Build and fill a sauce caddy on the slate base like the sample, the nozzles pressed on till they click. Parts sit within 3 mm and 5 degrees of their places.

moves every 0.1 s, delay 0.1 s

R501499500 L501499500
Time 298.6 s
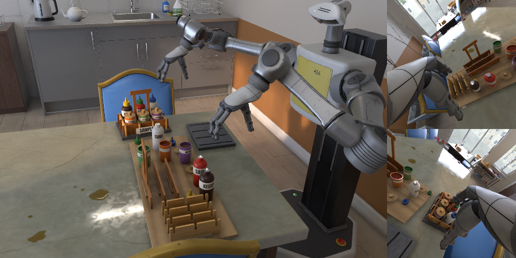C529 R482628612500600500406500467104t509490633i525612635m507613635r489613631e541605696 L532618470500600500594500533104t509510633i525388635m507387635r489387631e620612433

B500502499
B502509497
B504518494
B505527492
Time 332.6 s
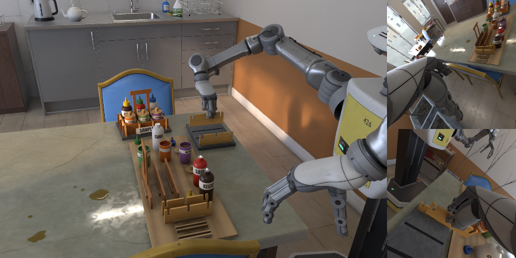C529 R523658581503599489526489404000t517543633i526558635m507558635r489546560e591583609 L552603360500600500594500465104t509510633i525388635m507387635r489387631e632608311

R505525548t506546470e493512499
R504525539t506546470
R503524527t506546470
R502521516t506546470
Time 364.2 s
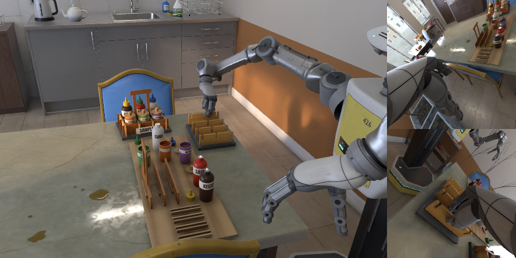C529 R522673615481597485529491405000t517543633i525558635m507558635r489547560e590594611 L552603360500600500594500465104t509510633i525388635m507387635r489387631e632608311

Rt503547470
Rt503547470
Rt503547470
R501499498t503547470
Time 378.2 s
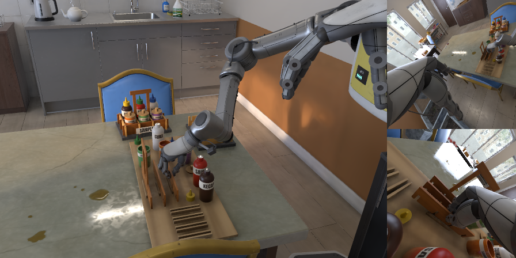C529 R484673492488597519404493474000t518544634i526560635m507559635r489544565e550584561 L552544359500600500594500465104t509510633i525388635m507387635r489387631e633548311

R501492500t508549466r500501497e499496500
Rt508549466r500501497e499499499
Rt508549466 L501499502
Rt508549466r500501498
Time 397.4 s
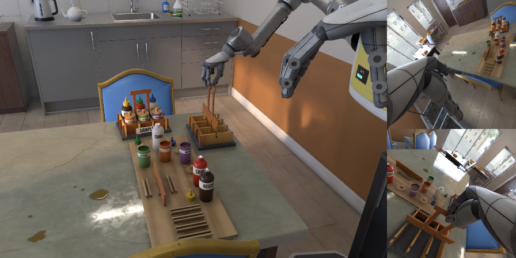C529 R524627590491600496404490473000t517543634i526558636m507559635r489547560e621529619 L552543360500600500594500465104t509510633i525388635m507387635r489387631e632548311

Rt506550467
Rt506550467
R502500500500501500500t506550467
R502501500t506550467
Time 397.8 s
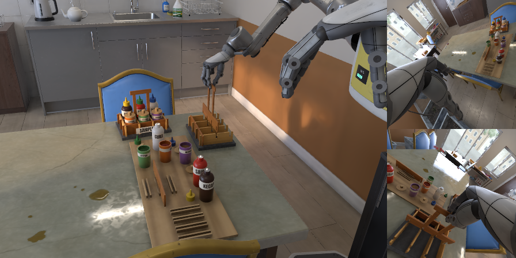C529 R524627590491600496404491474000t517543634i526558636m507559635r489547560e621529619 L552543360500600500594500465104t509510633i525388635m507387635r489387631e632548311

R502506499t506550467
R502512500t506550467
R503514500t506549467
R502511500t506549467
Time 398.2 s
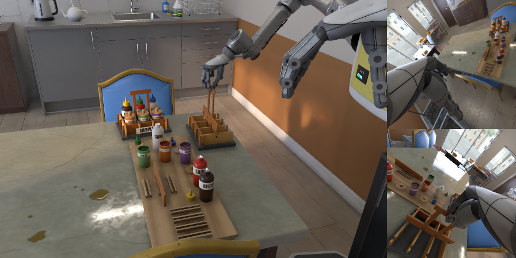C529 R524632590491600496404491474000t517543634i526558636m507559635r489547560e620533620 L552543360500600500594500465104t509510633i525388635m507387635r489387631e632548311

R502508500t506549467
R502505500t506549467
R502503500t506549467
Rt506549467
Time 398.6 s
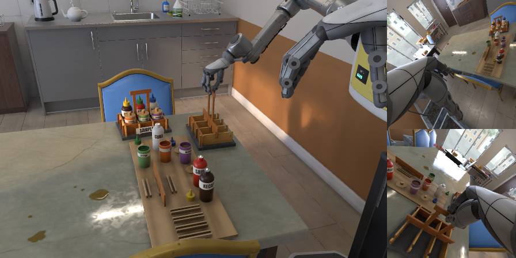C529 R524635590491600496404491474000t517543634i526558636m507559635r489547560e620536620 L552543360500600500594500465104t509510633i525388635m507387635r489387631e632548311

Rt506549467
Rt506549467
Rt506549467
Rt506549467
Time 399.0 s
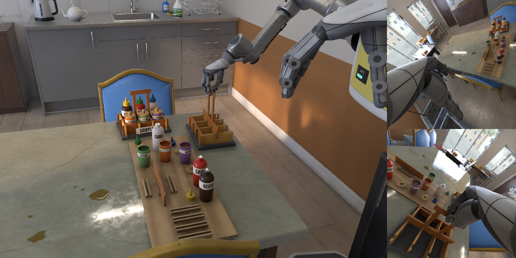C529 R524635590491600496404491474000t517543634i526558636m507559635r489547560e620536620 L552543360500600500594500465104t509510633i525388635m507387635r489387631e632548311

R501500499t506549467
R501502500t506549467
R502504500t506549467
R502505500t506549467
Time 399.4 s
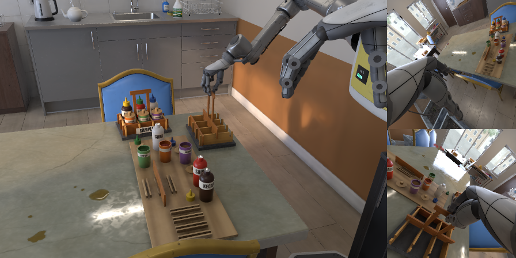C529 R524636590491600496404491474000t517543634i526558636m507559635r489547560e620538620 L552543360500600500594500465104t509510633i525388635m507387635r489387631e632548311

R502505500t506549467
R502505500t506549467i492471484
R502504500t506549467
R501504500t506549467
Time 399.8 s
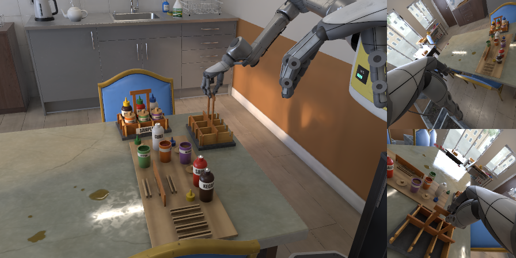C529 R524638590491600496404491474000t517543634i526558636m507559635r489547560e620540621 L552543360500600500594500465104t509510633i525388635m507387635r489387631e632548311

R501505500t506549467
R501505500t506549467
R502504500t506549467
R502504500t506549467
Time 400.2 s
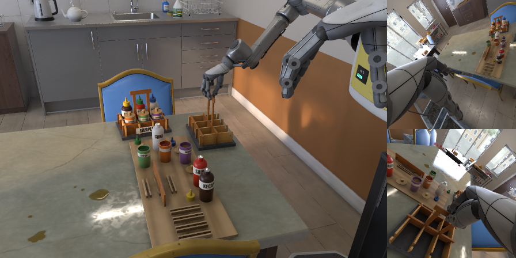C529 R524641590491600496404491474000t517543634i527558636m507559635r489547560e620542621 L552543360500600500594500465104t509510633i525388635m507387635r489387631e632548311

R502505499t506549467
Rt506549467
R501501500t506549467
Rt506549468
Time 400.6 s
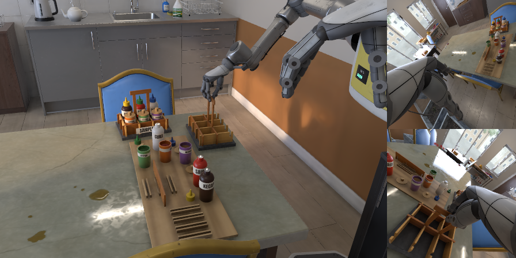C529 R524642590491600496404490474000t517543634i527558636m507559635r489547560e620544621 L552543360500600500594500465104t509510633i525388635m507387635r489387631e632548311

Rt505549468
Rt504545473i492474486m498478486
Rt501523491i496488495m499489495
R502499500t500499500i499500500m501500500
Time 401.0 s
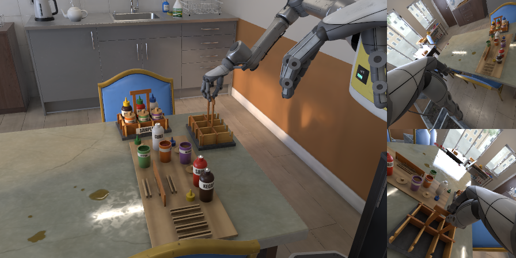C529 R524642590491600496404490474000t517543634i526558636m507559635r489547560e620544621 L552543360500600500594500465104t509510633i525388635m507387635r489387631e632548311

Ri500501500m500501500
R501498500
Rt500501499i501501499m500501499
Rt500500499i500502499m500502499
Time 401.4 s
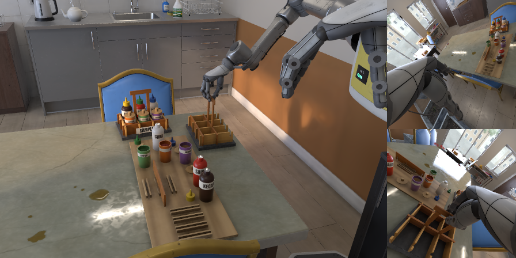C529 R524642590491600496404491474005t517540634i527561636m507561635r489547560e620543621 L552543360500600500594500465104t509510633i525388635m507387635r489387631e632548311

R502497500t499495499i500506499m500506499r500499502
R502495500t499492500i499508500m500508501r500498505
R502493500t499494500i499505500m500505501r500499506
R501490499t500498501m500501501r500499506
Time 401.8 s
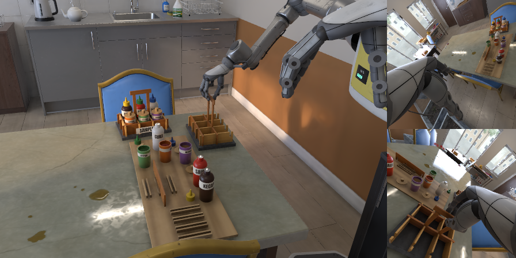C529 R524640590491600496404491474018t516534634i526568635m507568635r489545565e620542621 L552543360500600500594500465104t509510633i525388635m507387635r489387631e632548311

R500483497i500499500r500499505
R499475495r500498504
R496476486501500500500r500499503
R491483475
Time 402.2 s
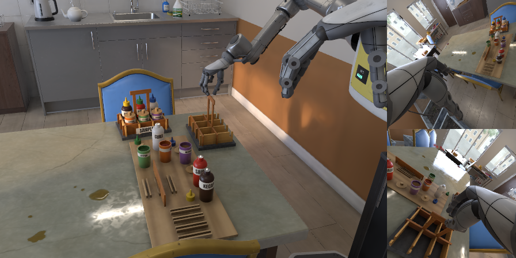C529 R523632587491600496404491474017t516534635i526567635m507567635r489543570e619534620 L552543360500600500594500465104t509510633i525388635m507387635r489387631e632548311

R485492464502500501500
R482498456503500500500
R479504451504500500500
R479510449504500500500
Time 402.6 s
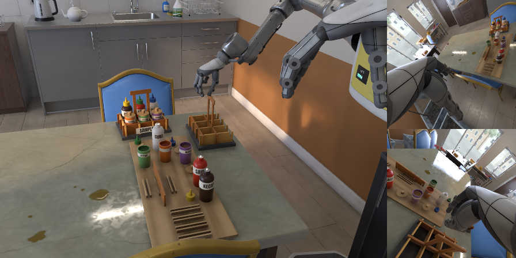C529 R513632568491600501404492474017t516534635i526567635m507567635r489544571e609540618 L552543360500600500594500465104t509510633i525388635m507387635r489387631e632548312

R479515450504500501500e459536487
R479516450503500501500e459538483
R479517451503500501500e459539479
R480519451503500501500e459538475
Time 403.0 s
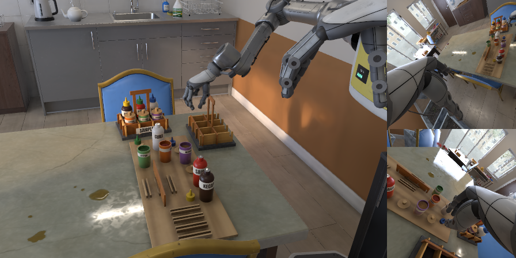C529 R504638550491600505404493474017t516534635i526567635m507567635r489544571e592556612 L552543360500600500594500465104t509510633i525388635m507387635r489387631e632548311

R479518451503500501500e459537470
R479518451503501501500
R480518451503500501500
R480518451503500501500
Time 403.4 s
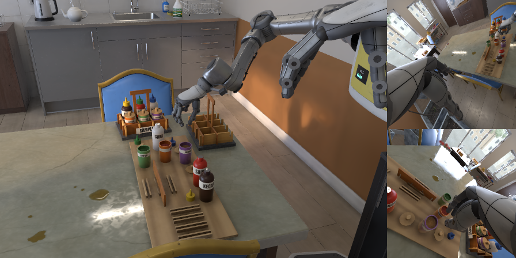C529 R493647528491599510404494473017t516534635i526567635m507567635r489544571e575571600 L552543360500600500594500465104t509510633i525388635m507387635r489387631e632548311

R479518451503500501500
R479518452503500501500e467525453
R479519452503500501500e469521451
R479519452503500501500
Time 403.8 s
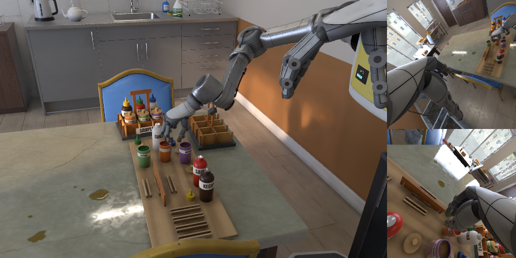C529 R483656508491598515404495473017t516534635i526567635m507567635r489544571e561581582 L552543360500600500594500465104t509510633i525388635m507387635r489387631e633548311

R481520454503500501500
R482522457503500501500
R486522467
R490521478501500501500
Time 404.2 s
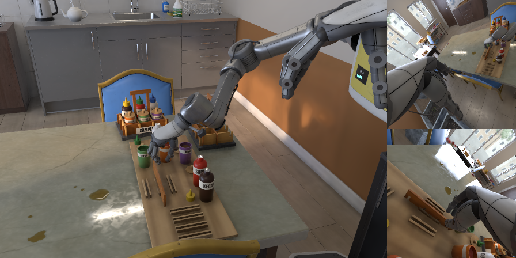C529 R476664492491598519404496473017t516534635i526567635m507567635r489544571e553590562 L552543359500600500594500465104t509510633i525388635m507387635r489387631e633548311

R495518489e497510478
R498515495
R499509499
R501504501500500500500
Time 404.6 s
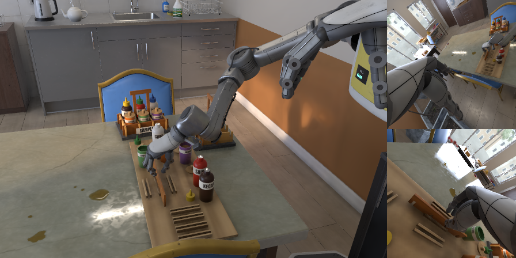C529 R474670489490598519404496473017t516534635i526567635m507567635r489544571e552593555 L552543360500600500594500465104t509510633i525388635m507387635r489387631e633548311

hold
hold
hold
hold
